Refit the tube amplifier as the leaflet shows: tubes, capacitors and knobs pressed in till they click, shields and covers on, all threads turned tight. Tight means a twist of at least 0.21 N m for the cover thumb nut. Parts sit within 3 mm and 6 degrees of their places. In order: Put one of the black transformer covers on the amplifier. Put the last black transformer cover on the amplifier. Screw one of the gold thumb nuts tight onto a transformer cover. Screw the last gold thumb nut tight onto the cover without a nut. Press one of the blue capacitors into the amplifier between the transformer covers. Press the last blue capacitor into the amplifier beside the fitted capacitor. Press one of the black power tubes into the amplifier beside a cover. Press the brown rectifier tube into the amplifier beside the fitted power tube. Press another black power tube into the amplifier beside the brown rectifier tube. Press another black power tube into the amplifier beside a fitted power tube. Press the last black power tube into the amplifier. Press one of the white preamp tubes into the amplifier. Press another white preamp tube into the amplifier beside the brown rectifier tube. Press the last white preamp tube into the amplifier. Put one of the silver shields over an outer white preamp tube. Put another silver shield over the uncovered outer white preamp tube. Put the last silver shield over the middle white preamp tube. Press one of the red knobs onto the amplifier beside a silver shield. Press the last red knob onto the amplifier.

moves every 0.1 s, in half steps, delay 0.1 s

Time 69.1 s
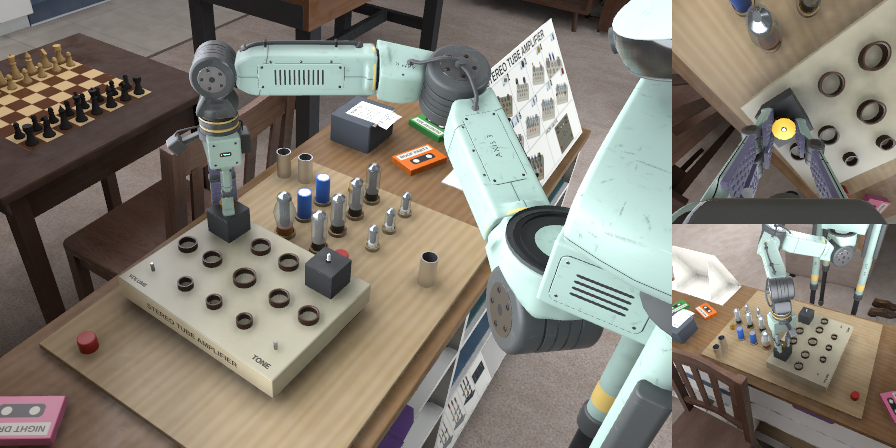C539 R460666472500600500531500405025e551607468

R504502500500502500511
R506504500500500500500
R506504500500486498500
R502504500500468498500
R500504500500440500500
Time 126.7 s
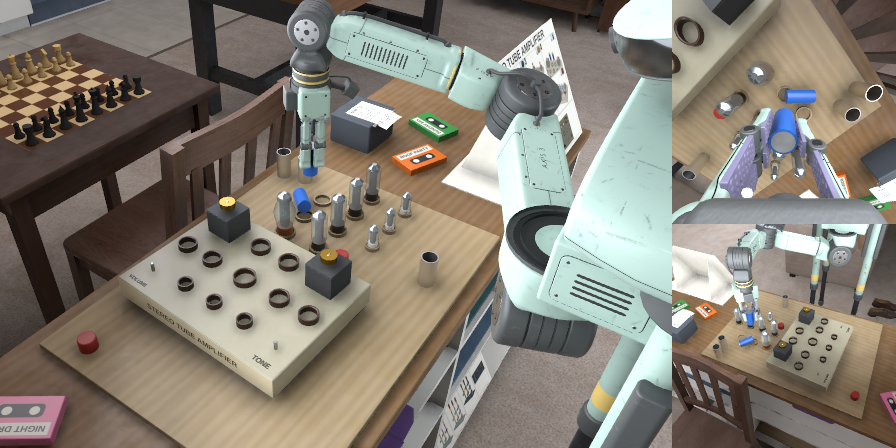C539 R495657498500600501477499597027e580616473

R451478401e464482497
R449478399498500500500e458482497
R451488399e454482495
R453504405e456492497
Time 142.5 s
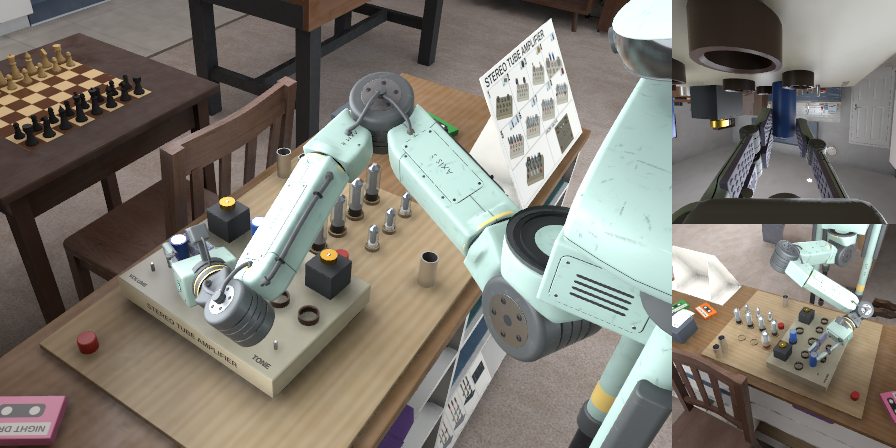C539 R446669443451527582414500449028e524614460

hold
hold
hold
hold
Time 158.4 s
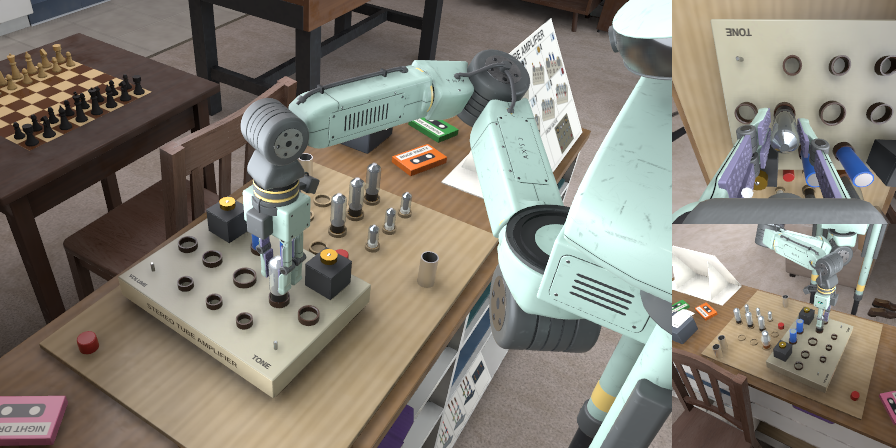C539 R486666428500600500420500560036e566609472

hold
hold
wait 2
R500474500
R500444500
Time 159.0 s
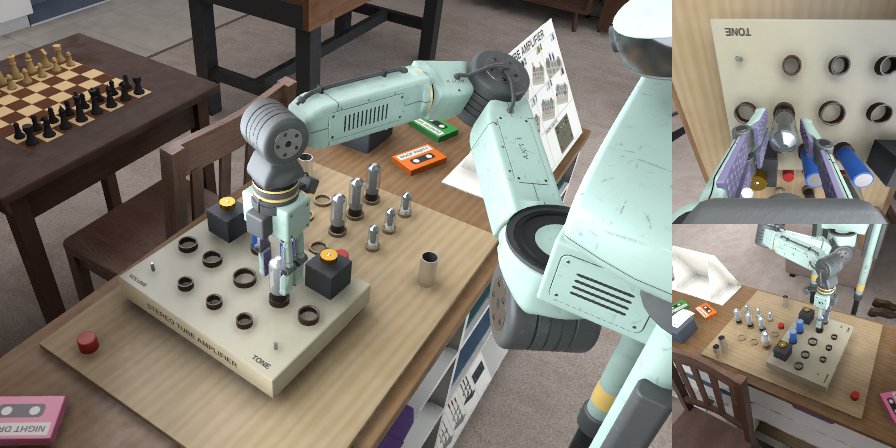C539 R486667428500600500420500560039e565610472

R500414504e506464486
R500402514500500500503e508460484
R500424550e516478492
R499458584500500500505e522502501
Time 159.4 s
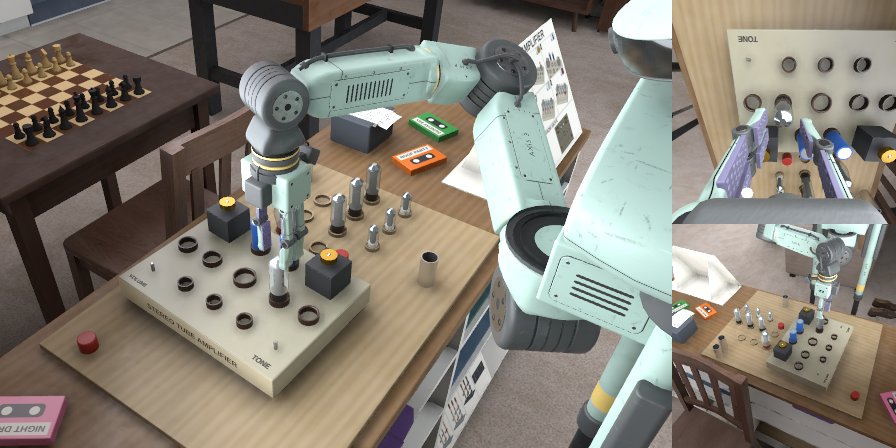C539 R486651429500600500420500560040e566604469

R497496610e526522509
R497520614500500500503e522530511
R498532618e520534513
R497534616502500500507e514532512
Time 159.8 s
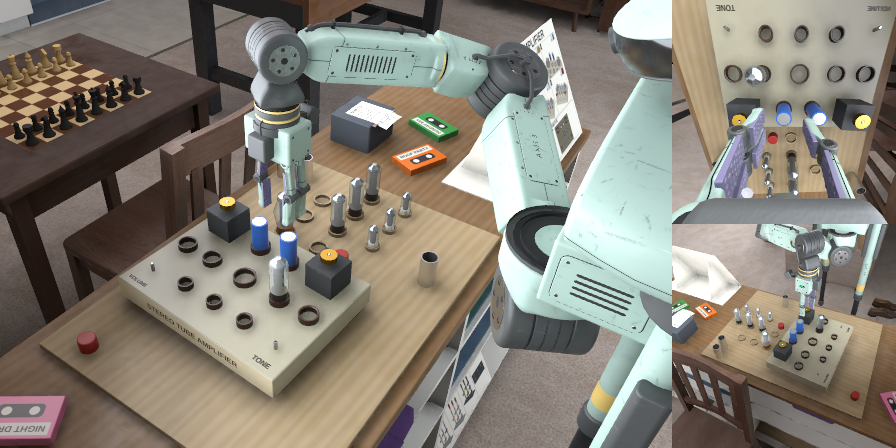C539 R486648449500600499420500560048e571606471

R498534618e508530510
R498536618e504528508
R497538610e500528508
R499542598e496528508
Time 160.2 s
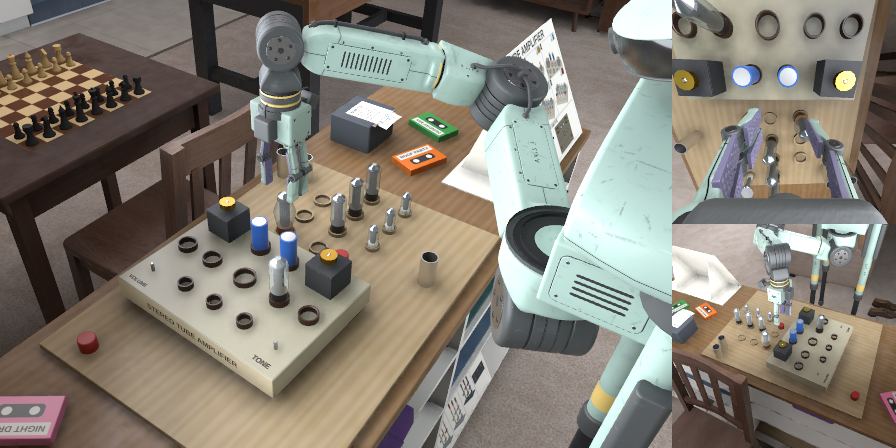C539 R485653470500600499420500560055e573613473

R498548566e498528508
R499548532e500522506
R498530508
hold
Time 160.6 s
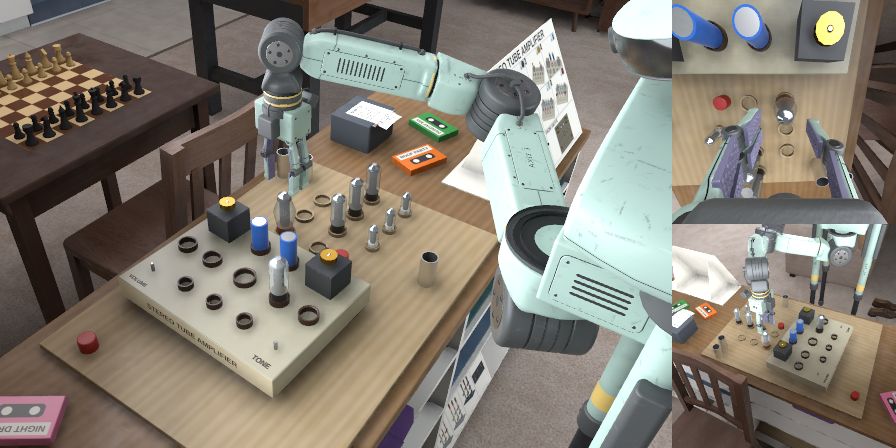C539 R485663486500600499420500560055e573618474

R500502500
hold
R500504500
R500518498
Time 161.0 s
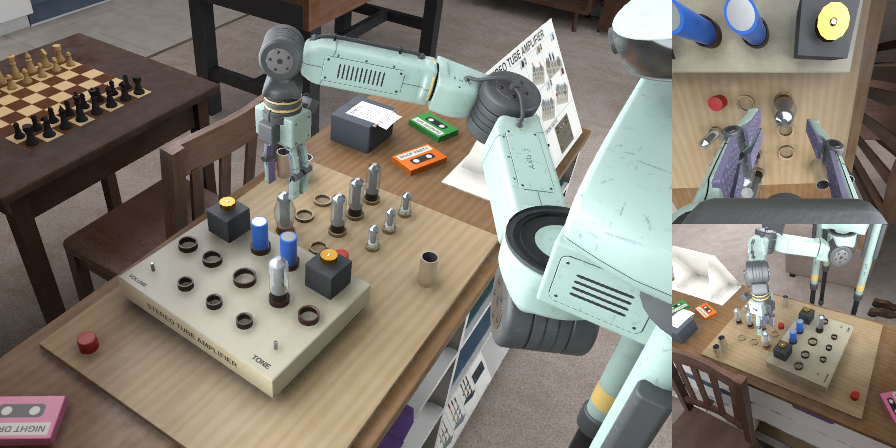C539 R485665487500600500420500560055e573619474

R502538498
R502560498
R500570500
R498564500e504526504
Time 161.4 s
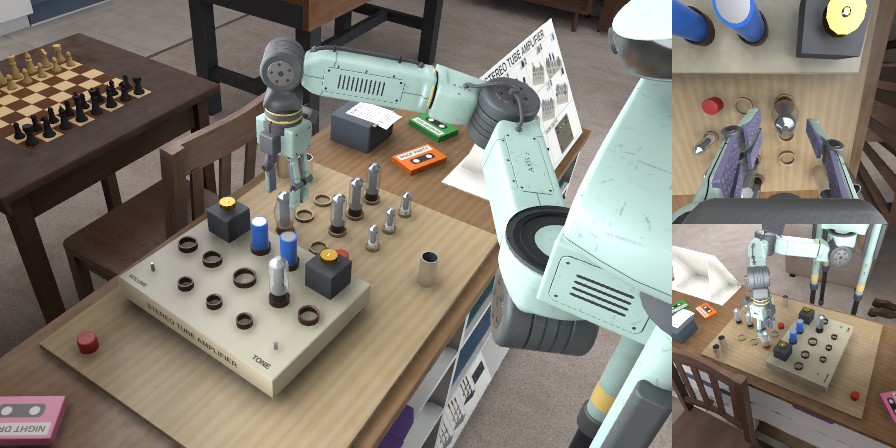C539 R485672487500600500420500560055e574623475

R500548500500500500475
R500526500
R500512500
hold
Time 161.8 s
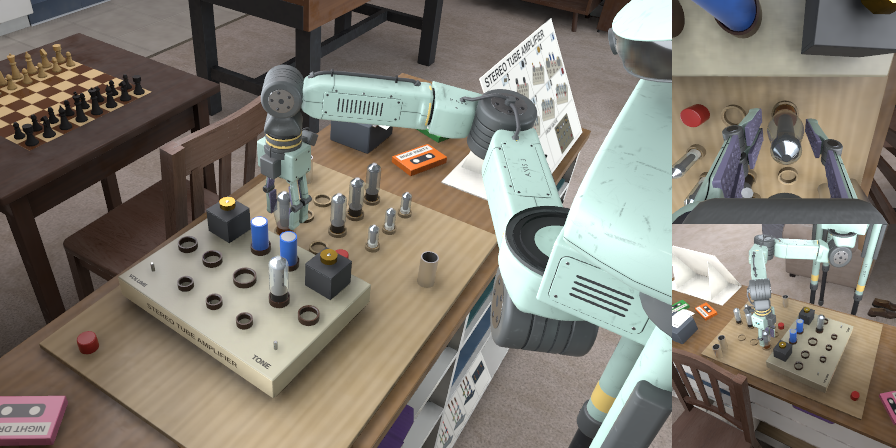C539 R485682486500600500420500560052e574627476

hold
hold
hold
hold
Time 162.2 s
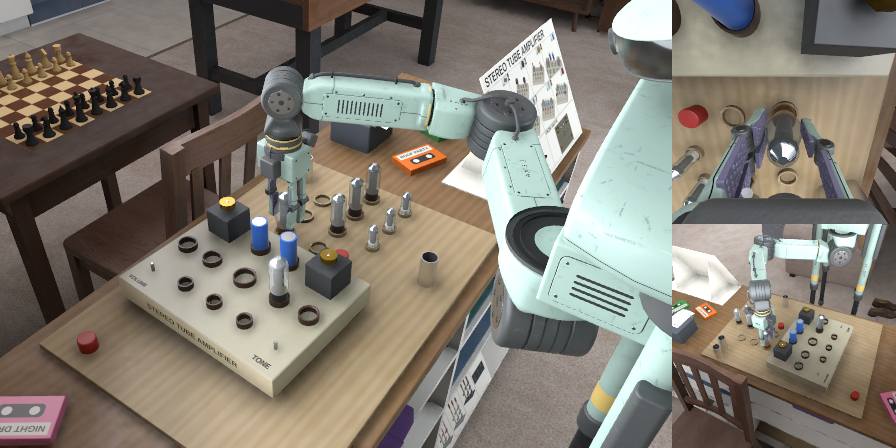C539 R485682487500600500420500560040e574628476

R500478500
R500452500
R500420498
R500404494e490452492
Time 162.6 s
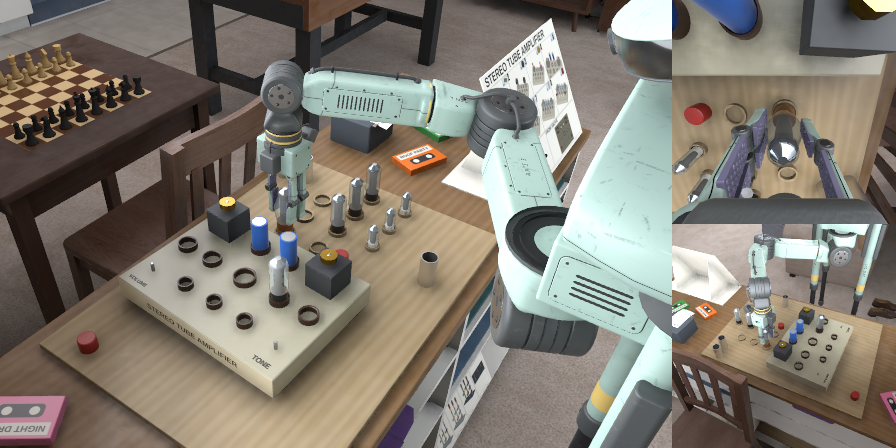C539 R485678487500600500420500560040e574626476

R495396482e486442488
R489402468e482442487
R482416445
R478432427
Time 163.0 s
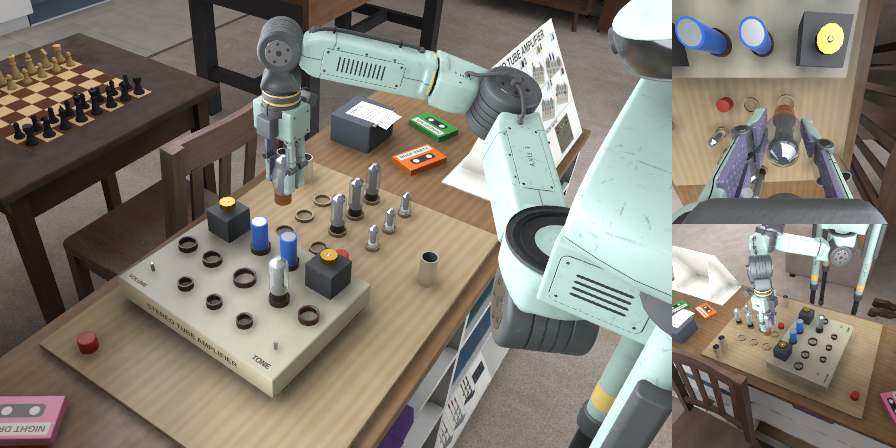C539 R484658483500600500420499560040e572615474

R473454409e472468489
R471468401e468470489
R471478397e464474489
R471486397e460480489
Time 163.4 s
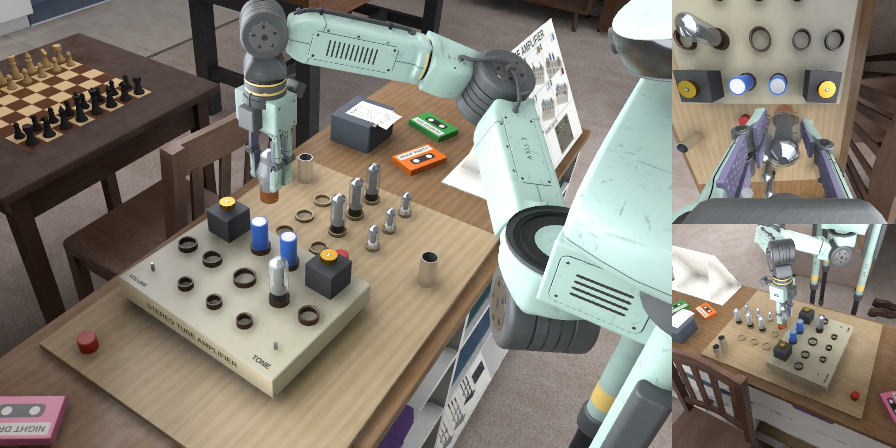C539 R479647466500600501420499560040e566608471

R471504401e458488491
R471526407e458498493
R478554429e468514501
R487574454e480526507
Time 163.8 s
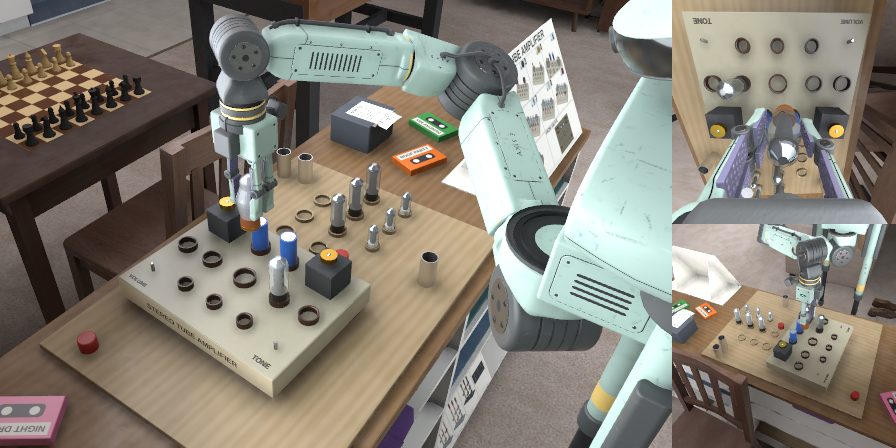C539 R473648446500600501420500560040e558605469

R495570480e492530510
R498552492e498524508
R500526498
hold
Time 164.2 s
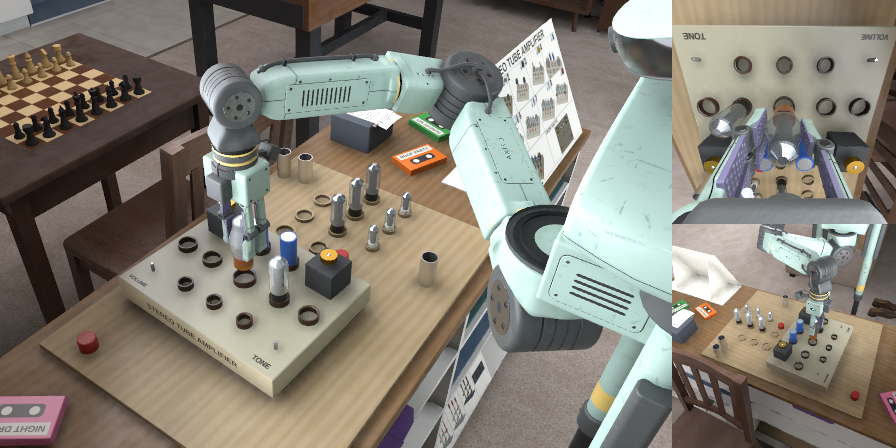C539 R471661439500600500420500560040e555610471

hold
hold
R500508500
R500514500
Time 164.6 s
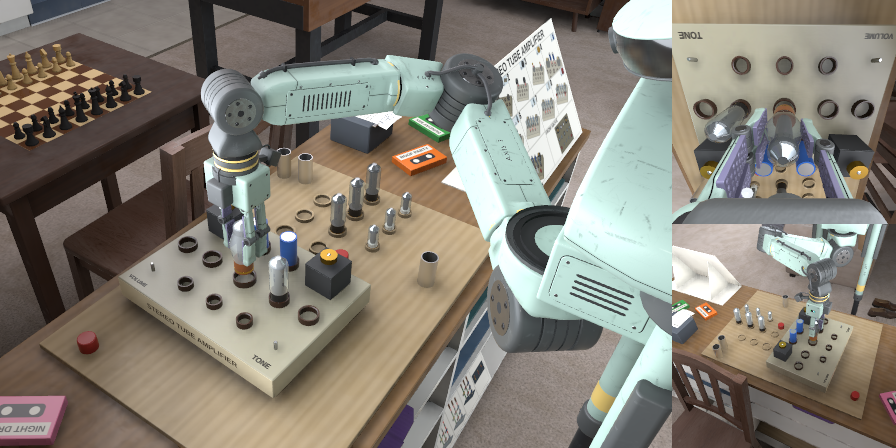C539 R471662439500600500420500560040e555611471

R500520500
R500520500
R500522500
R500522500
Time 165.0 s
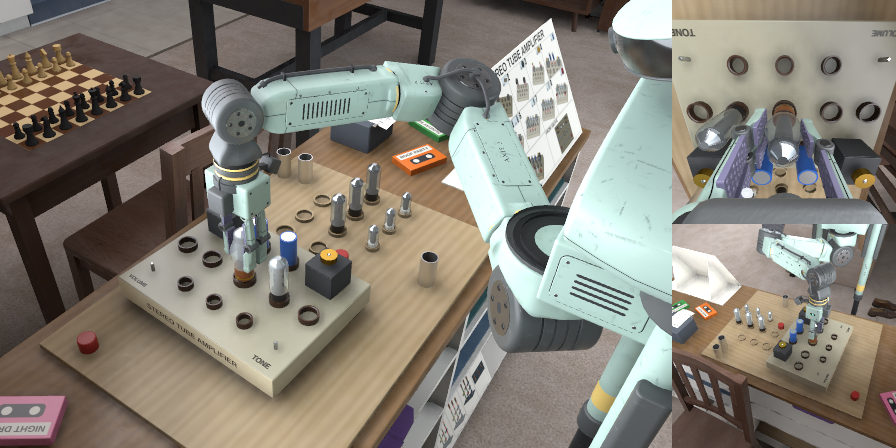C539 R471666439500600500420500560040e555613471

R500524500
R500522500
R500522500
R500518500e502500500
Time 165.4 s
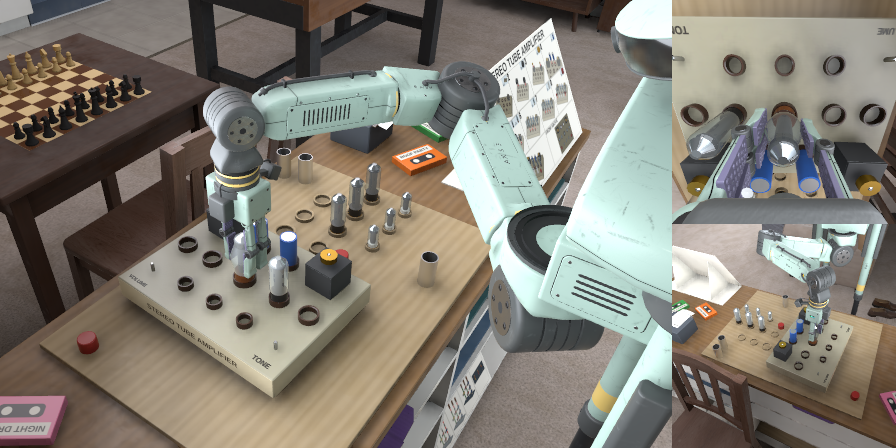C539 R471669439500600500420500560040e555615472

R502508500
R502496500
R502494500
hold
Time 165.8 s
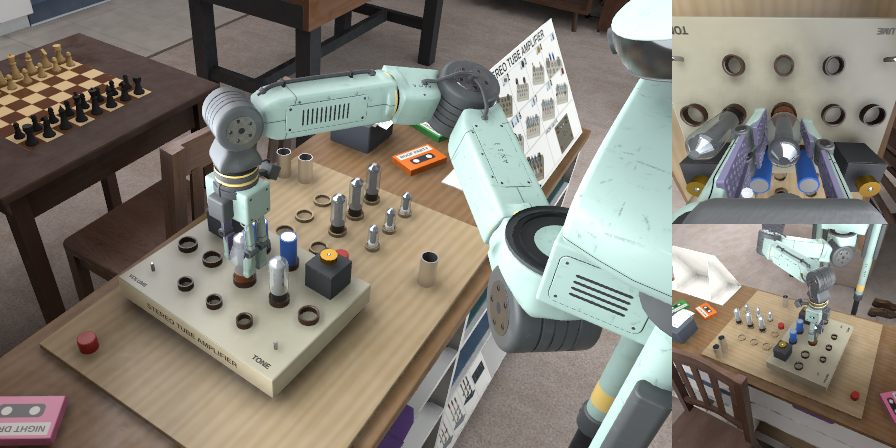C539 R471669439500600500420500560040e555614472

hold
R502496500500500500511
R500498500
hold
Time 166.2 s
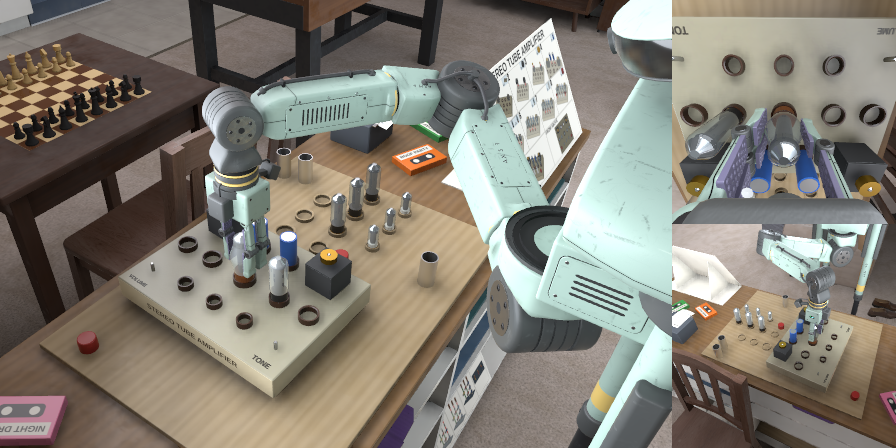C539 R471669439500600500420500560040e555614472

R500500500
hold
hold
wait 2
R500476500
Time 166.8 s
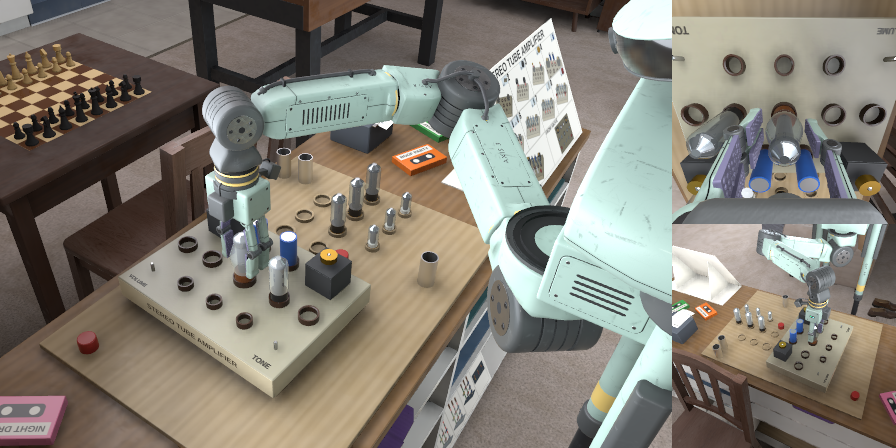C539 R471668439500600500420500560051e555614472

R500450500
R504420504e504462488
R512410514e512454486
R529414537
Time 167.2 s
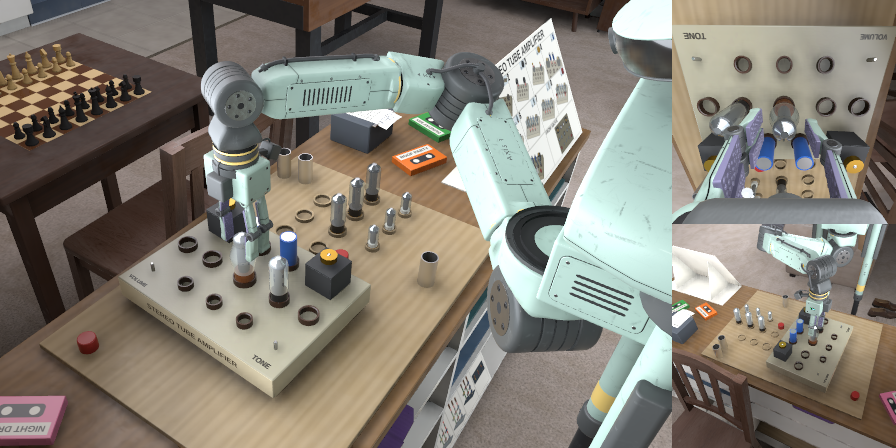C539 R472657440500600500420500560051e556610471

R546440559500500500497
R560474576e568504508
R567502584500500498496e576516510
R571520588e578526510
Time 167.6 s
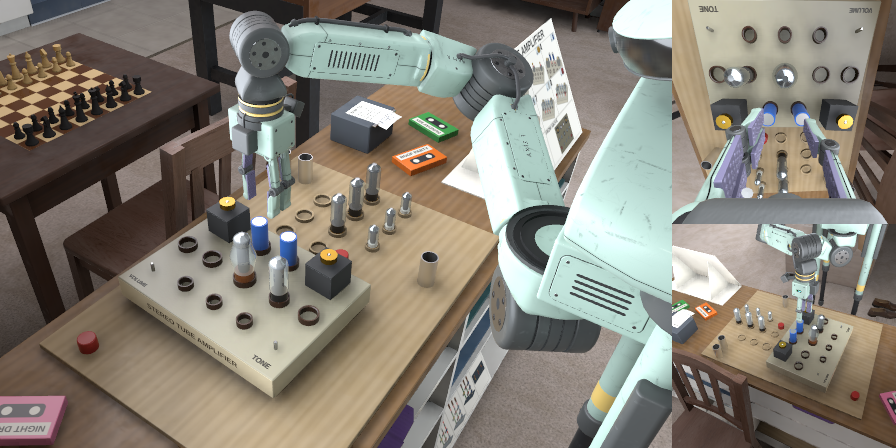C539 R481647452499600500420500560047e565606470

R567524584500500498495e574528506
R569526586e572530504
R567526586e568528500
R567526586e570506490
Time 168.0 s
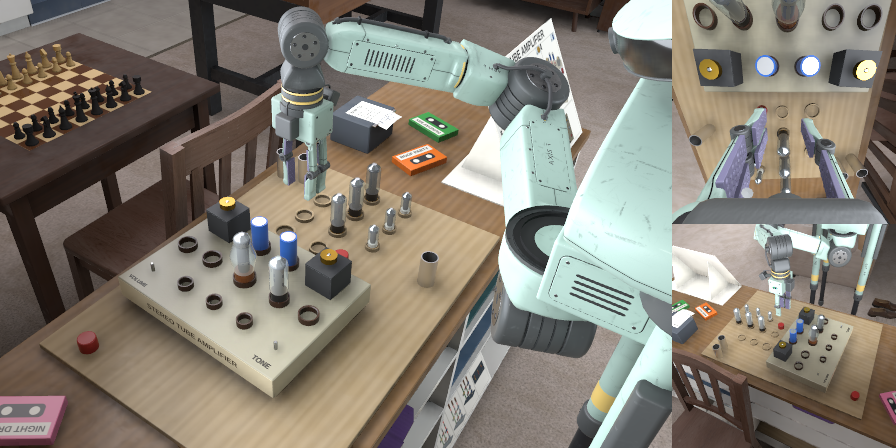C539 R495651470500600499420500560042e581612472

R566528582e566494484
R558540572e556506488
R548554561e544524495
R527556535
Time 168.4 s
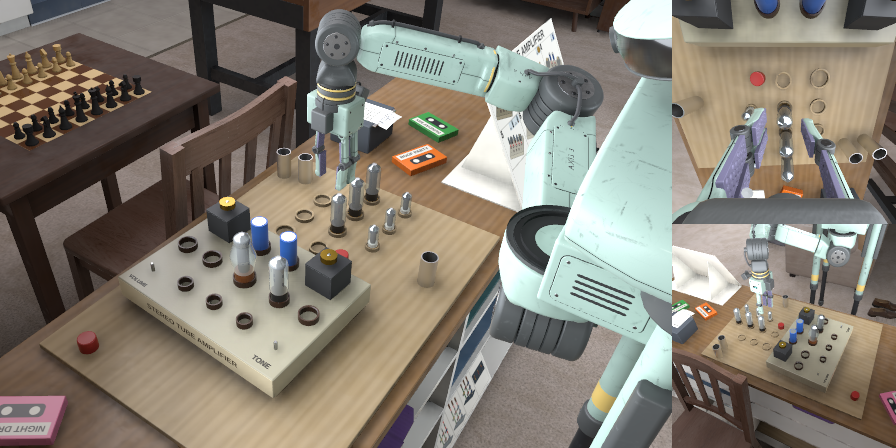C539 R507657484500600500420500560042e594614470

R510548516
R502528502
hold
hold
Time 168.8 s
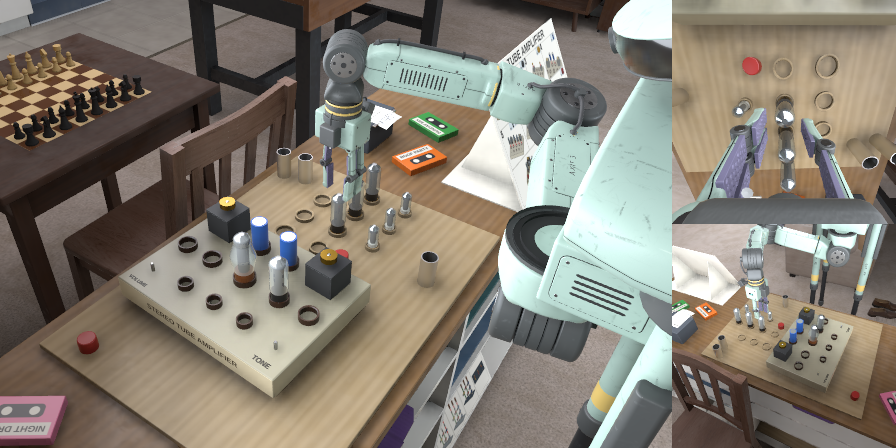C539 R510667489500600500420500560042e597619470

hold
R500514500
R500530500
R500546500
R500554500e508520502
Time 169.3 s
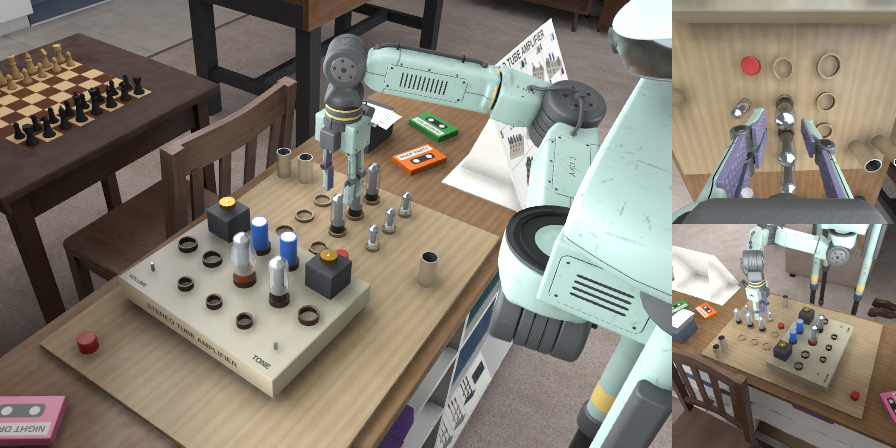C539 R510670489500600500420500560042e598621471

R500548500
R500536500500500500475
R500520498
R500510500
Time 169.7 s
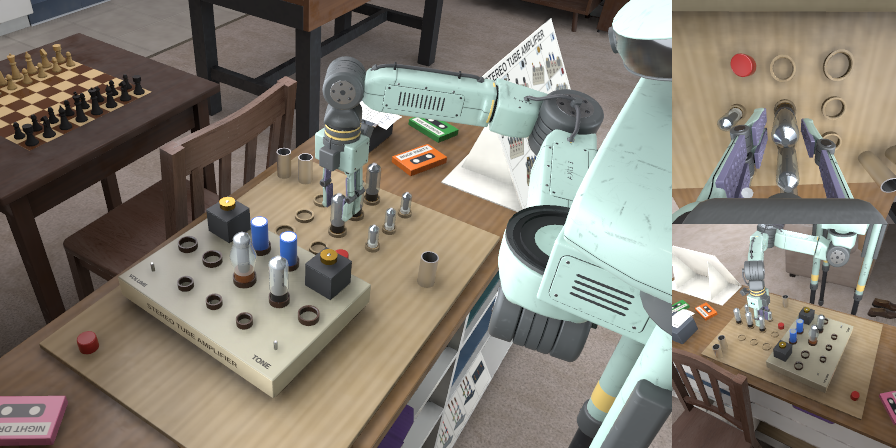C539 R511678489500600500420500560042e598625471

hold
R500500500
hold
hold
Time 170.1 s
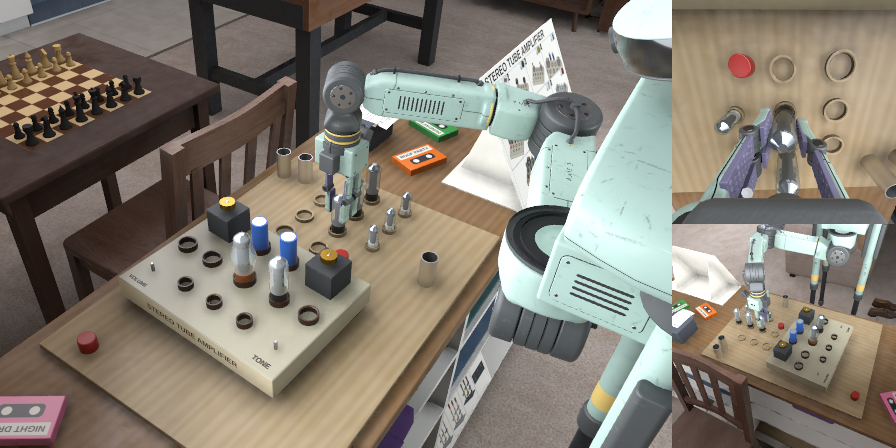C539 R510680489500600500420500560028e599625471

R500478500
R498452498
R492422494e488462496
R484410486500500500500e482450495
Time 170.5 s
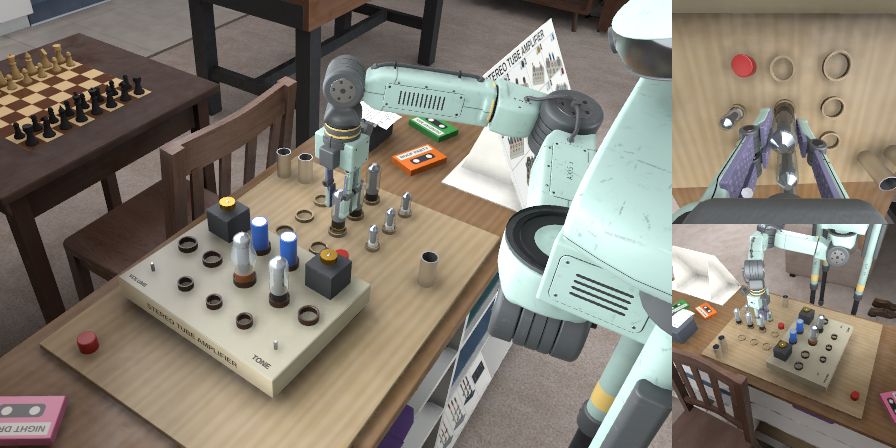C539 R510676489500600500420500560029e598624471

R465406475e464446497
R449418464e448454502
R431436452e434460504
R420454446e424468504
